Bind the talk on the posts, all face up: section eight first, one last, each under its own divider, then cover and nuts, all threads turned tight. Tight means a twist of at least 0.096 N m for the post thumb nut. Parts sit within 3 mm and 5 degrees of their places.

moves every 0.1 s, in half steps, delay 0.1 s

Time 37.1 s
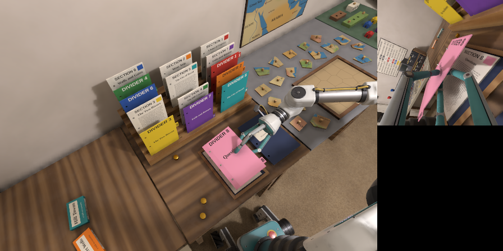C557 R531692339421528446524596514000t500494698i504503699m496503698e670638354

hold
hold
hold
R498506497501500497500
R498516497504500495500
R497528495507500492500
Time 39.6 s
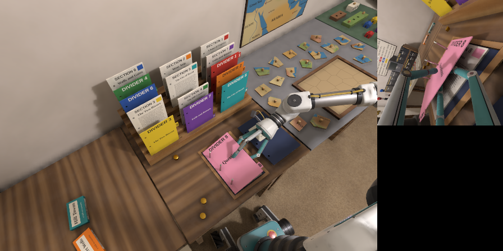C557 R530703339423538448532593520016t500486700i512507699m487508700e667638356

R537502520512500484500t500498500
R544504523514500480500
R548504527516500479500
R550502526516500479500
R553490532513500483500
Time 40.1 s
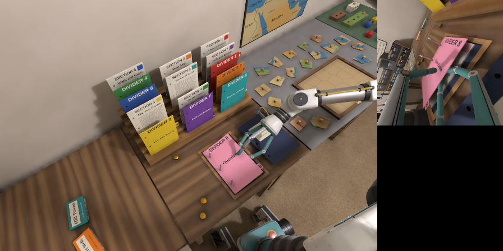C557 R537705343427548451540588526020t500484700i514508699m486508700e671632355

R553472532
R536438530507500496500
R517404525507496500500e526454492
R498382533520486507500e513450502
R487372549537476516500
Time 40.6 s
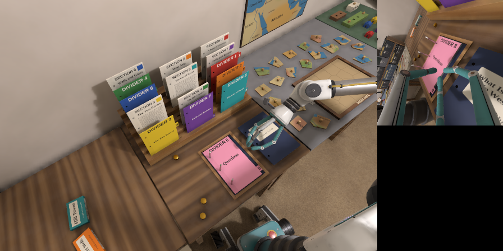C557 R547698350431558455547582533020t500484700i514508699m486508700e677624353

R482372564551466521500
R480374569559460526500
R480376574562458527500
R481376576563458528500
R483376575563458528500
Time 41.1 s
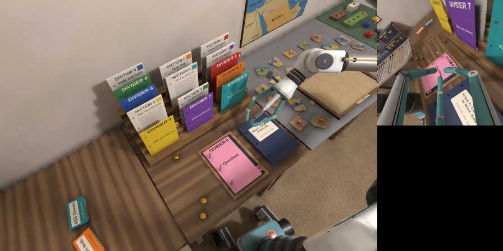C557 R544672364432562460525570567020t500484700i514508699m486508700e676616355

R482376577564458527500e479470519
R476382586562458527500
R468392600561460525500
R459412616552464523500
R451432630547470521500
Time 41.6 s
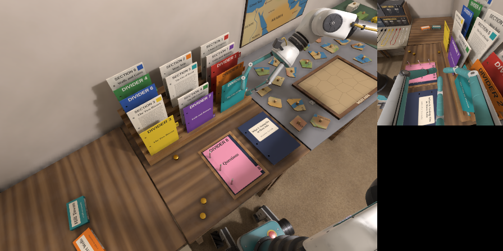C557 R541650380431565468492538592020t500484700i514508699m486508700e669610361

R446448638541474518500e402494550
R442456640538476517500e391494547
R441460638537478516500e381486546
R445462632534480515500
R456470607529484511500
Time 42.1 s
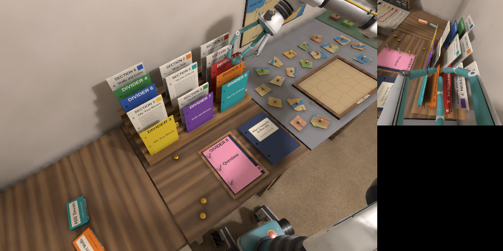C557 R530637408428564473468505595020t500484700i514508699m486508700e648608371

R468478576521488509500
R482486541
hold
R498496504
hold
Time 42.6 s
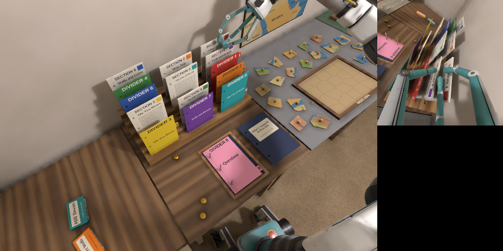C557 R522632427426563475459488590020t500484700i514508699m486508700e632606375

hold
R500498496502500499500
R500498496
hold
hold
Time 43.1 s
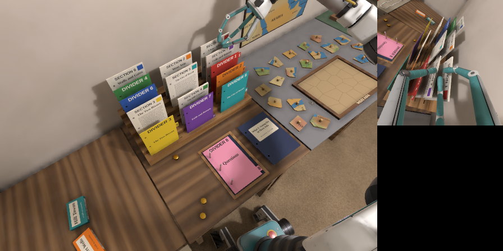C557 R522632428426563476459487590020t500484700i514508699m486508700e633606375

hold
R498510497
R498522497
R496536498
R498540497
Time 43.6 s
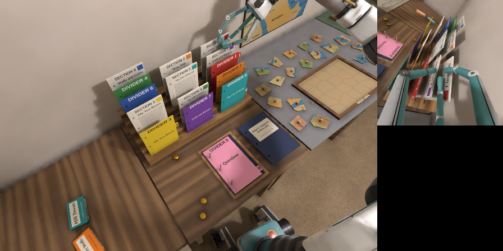C557 R522634428426563476459487590020t500484700i514508699m486508700e633607375

R498536497
R498530497t500503500i498499500m503498500
R498516497t500505500i496498500m505497500
Rt500505500i496498500m505497500
Rt500505500i496497500m505497500
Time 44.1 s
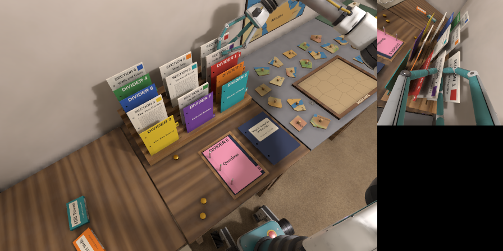C557 R522641428426563476459487590016t500485700i513508699m488507700e633611375

Rt500505500i496497500m505497500
Rt500500499i496497500m506496499
Rt500500499i496497500
Ri495497500m504497499
Rt500501500i499499500m502498499
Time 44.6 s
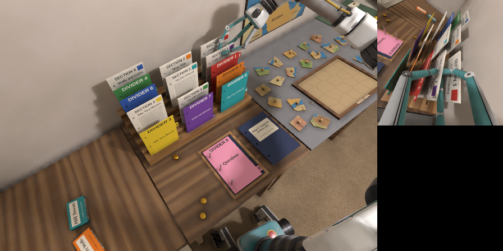C557 R522641428426563476459487590005t500488700i507504700m495504700e633611375

Rt500511496i487493494m514491493
Rt500521491i475486486m526484485
Rt500528487i467481480m534480479
R501494497
R500474496t500525489
R500448496e494472501
R498414497e488458500
R500386496e484446500
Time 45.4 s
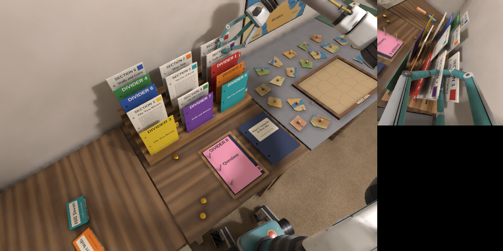C557 R522639428426563476459487590000t500491698i504503699m497503699e633609375

R501362490504500502500e483436503
R505348488505500504500e489434497
R507340484506500503500e486426496
R508338482506500503500e483428491
R506348466505500504500e489430493
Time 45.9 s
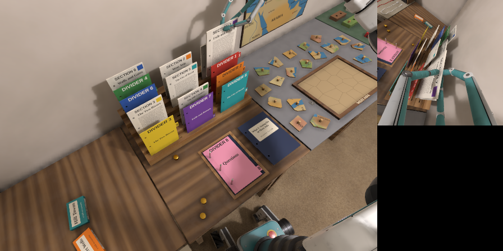C557 R522615427425563477459485590000t500491698i504503699m497503699e631596375

R501364446505500504500
R497418407501500502500
R491472373499500498500
R486514349496500498500e583526487
R486532340494500497500e585530483
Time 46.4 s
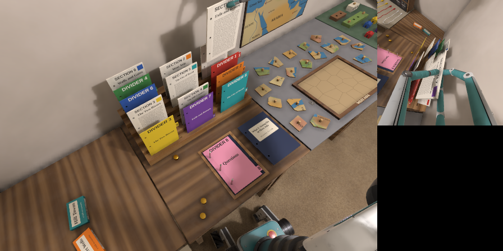C557 R523589417424562479460481590000t500491698i504503699m497503699e635587373

R486540337e575524482
R487548341494498497500
R490570360494498497500
R495592383
R501616414495498499500
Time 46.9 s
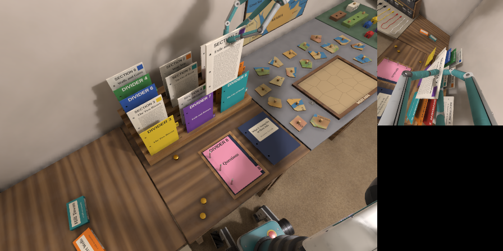C557 R520598382426563477460485590000t500491698i504503699m497503699e651592369

R504628435e550554483
R506636446496498498500e547552482
R506638450
R506638450
R507638452499500498500
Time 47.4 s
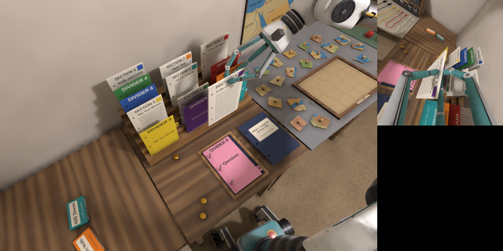C557 R521625367427563475459488590000t500491698i504503699m497503699e660603366

R507632452497500499500
R507624457e527546482
R505598465
R501572478499500498500
R500550488
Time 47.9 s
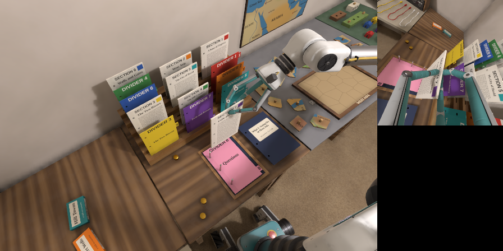C557 R522652359427563474459490591000t500491698i504503699m497503699e665613363

R500536496t500524490i469481482m533480481
R500524496t500518493i477486487m524485486
Rt500506498i494495496m507495495
Rt500498501i505502500m494502500
Rt500497502i506502501m493503501
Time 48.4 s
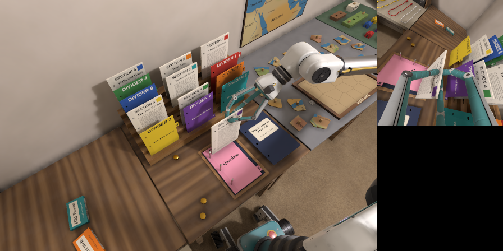C557 R523660358427564474459490591000t500491698i504503699m497503699e666616362

Rt500497502i506502501m494502501
R499500498i504501501
R499508498497500506500i501500500
R502520499493500516500t500501499
R508542502485500530500
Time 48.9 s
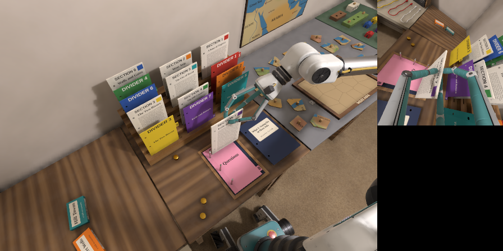C557 R523660358427563474459490591013t500487700i511506700m489506700e666617362

R514562504480500542500
R516580504475502552500
R515588505472504555500
R513588506471504558500
R512582505474502554500
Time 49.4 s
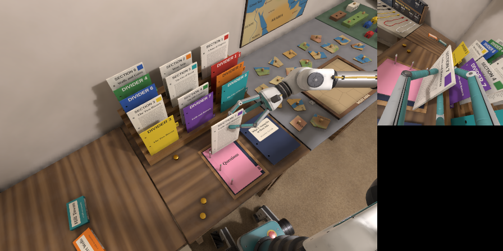C557 R524671358413535466461493592012t500488699i511506699m489506700e673630354

R509564504479502547500
R507544500485502534500t500502500i498499500m503498500
R503524498491502521500t500504500i496498500m505497500
Rt500505500
Rt500499500i495497500m505497500
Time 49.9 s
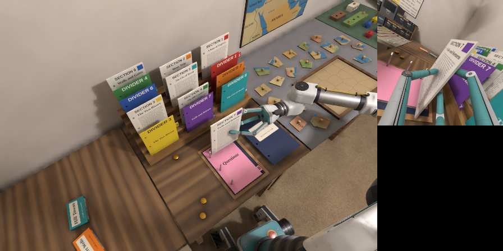C557 R526682359406502465465496594009t500489700i510506700m492505700e671653344

Ri495496500m500499500
Ri495496499
Rt500508498i493495497m508495497
Rt500518494i482489490m521488490
Rt500527489i471482482m532482482
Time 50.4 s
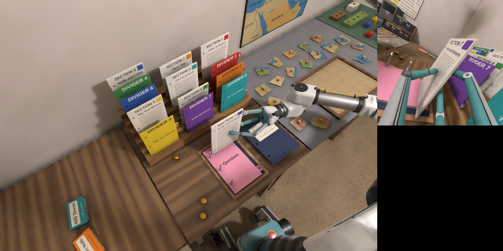C557 R526683359406501465465496594005t500488700i505504700m493504700e671654344

Rt500527488i468480480m533480480
Rt500527488m533480480
hold
R499496498
R500488496495500496500
R502482492488500491500e511492496
R507484484470500480500e519490489
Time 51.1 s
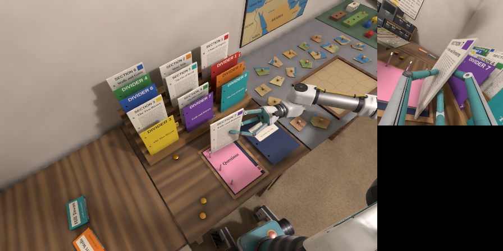C557 R526682359406501465465496594000t500491698i503504699m496503699e671654344

R512492477454502469500e522484490
R514500473440502461500
R515504470433504456500
R515504470432502454500
R515504470431502452500
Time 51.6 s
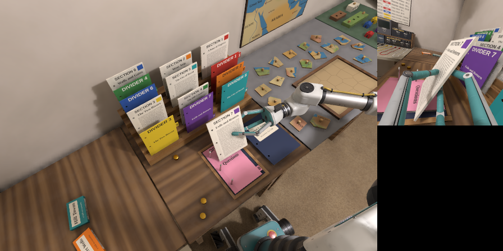C557 R528682355407510464469533589000t500491698i503504699m496503699e675649344

R515502470431502452500
R515500470429502453500
R516498472431504452500e503456521
R516496472431502452500e500460521
R514496473431502452500e496464521
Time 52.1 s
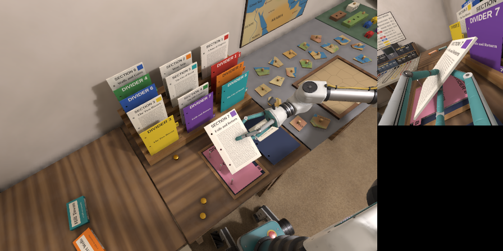C557 R532684349412521458490579560000t500492698i503504699m496503699e677639348

R511498471432502454500e492472518
R498502464440502461500
R481506460451502468500
R473514465470502480500
R476520475
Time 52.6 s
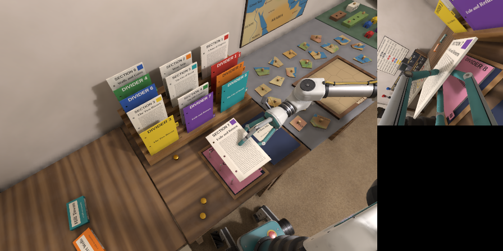C557 R534684342418526448518596519000t500492698i503504699m496503699e674634352

R485516486495500496500
hold
hold
hold
hold
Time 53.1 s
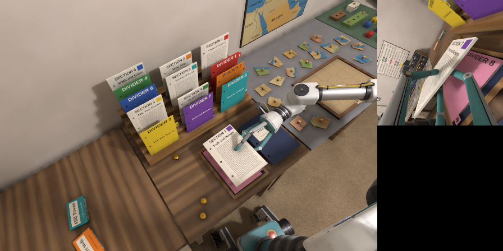C557 R531687339420526447523597513000t500491698i503504699m496503699e671636354

R499498498
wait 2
R499504498504498502500
R499510498508496507500
R499516498511494507500
R498516497509494508500
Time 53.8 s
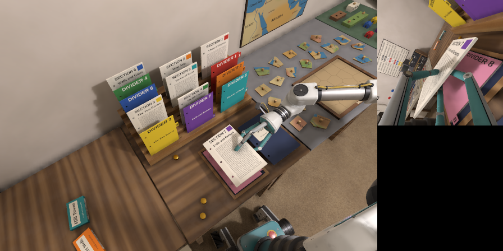C557 R531689339420526446521597516000t500491698i503504699m496503699e671636354

R498514497507494505500
R497512495
R498510497
R498510497
R498510497
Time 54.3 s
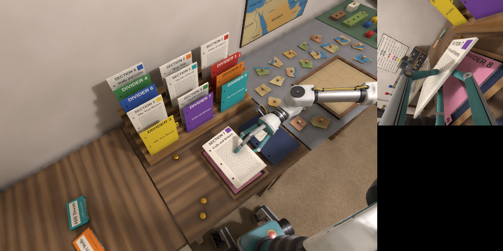C557 R531692339421526445517596520000t500491698i503504699m496503699e669639354

R498512497
R499514498
R499514498
hold
hold
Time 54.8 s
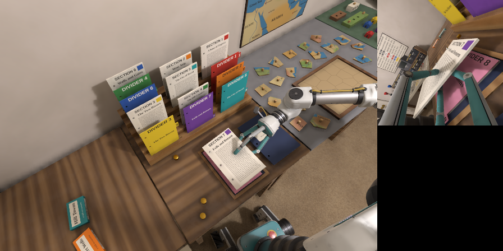C557 R531695339421526445518596520000t500492698i503504699m496503699e668640353

hold
hold
R498506497502500499500
R498516497505500497500
R498530497508500493500
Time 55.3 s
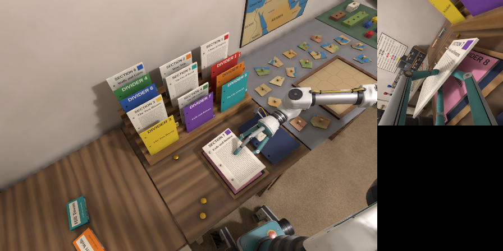C557 R530696339421526445518596520000t500492698i503504699m496503699e668641353

R498538497508502491500
R498538497508502491500
R498532497507500492500t500520492i476485487m526485487
R499520498504500495500t500507497i492495496m509495496
Rt500499500i501500500m499500500
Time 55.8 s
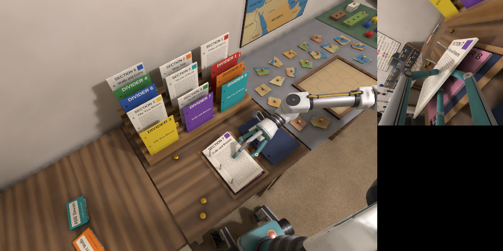C557 R530704339422534447523594525000t500491699i503504699m496503699e667641354

Rt500499500i501500500m499500500
R500498496t500499500i501500500m499500500
Rt500498500i501500500m499500500
Rt500496500i505502500m495502500
Rt500495500i508502499m493503499
Rt500498500i508502499m493503499
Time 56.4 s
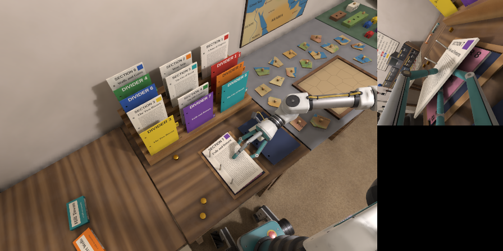C557 R530705339422534447524594526011t500486699i508507699m491506700e667642354

Rt500501501i507500500m497501500
Rm500500501
Ri503498501
Ri501498501m501499500
hold
Ri499497500
hold
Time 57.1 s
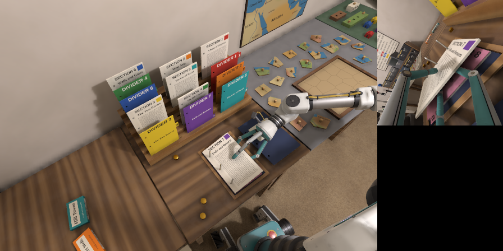C557 R530705339422534447524594526018t500486700i515509700m487507700e667642354

Ri499497500
Ri499497500
R505498501502500496500t500498500i500499500m498501500
R516496507504502491500i500499499
R527496514506504483500m499501500e519458505
R538496522509506476500i500499499
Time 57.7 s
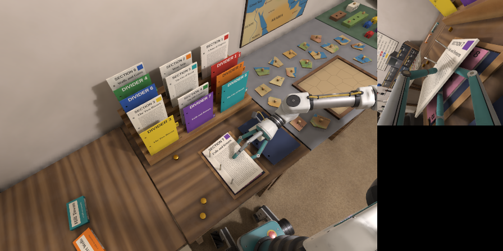C557 R531705339423536447525593526020t500484700i515508700m486508700e667641354

R545496525509506472500
R551496528510506469500
R551490528509506472500
R553480532507504480500
R545456529505502488500i499500500
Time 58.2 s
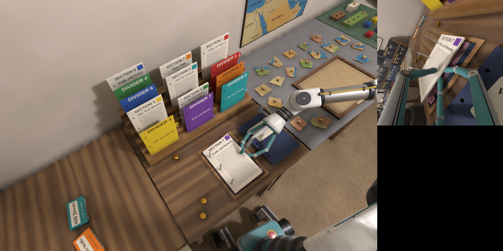C557 R541705345429553453543585530020t500484700i515508699m486508700e672629355

R528424525504500495500
R503400521513492502500
R475388521528482512500i500501500e501462509
R455390526543470519500e484466521
R444396530553464524500
